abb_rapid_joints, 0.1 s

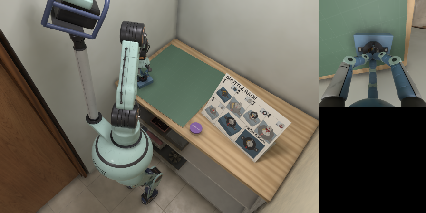R joints -37 27 111 -5 36 -97, 358 284 84, 0 3 -100, -74 67 2, 4, tips 0 -9 146, 8 4 146, -10 6 146. Torso joints 296. Base. Camera -386 -577 1281, 43 40 -81, 69 -73 0
MoveAbsJ [-37.0,26.9,111.4,-4.6,35.6,-97.2], vmax, fine, tool0;
g_MoveTo 4.0;
Set_thumb [0.0,-9.2,145.8];
Set_index [8.0,4.3,145.6];
Set_middle [-10.0,6.1,145.9];
Set_torso [296.2];
Set_base [0.0,0.0,0.0];

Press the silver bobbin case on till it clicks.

MoveAbsJ [-36.9,27.1,111.4,-4.6,35.5,-97.3], vmax, fine, tool0;
g_MoveTo 0.0;
Set_thumb [0.0,-7.4,145.1];
Set_index [5.5,5.4,145.3];
Set_middle [-5.5,2.5,143.2];
Set_base [-0.2,0.0,0.0];
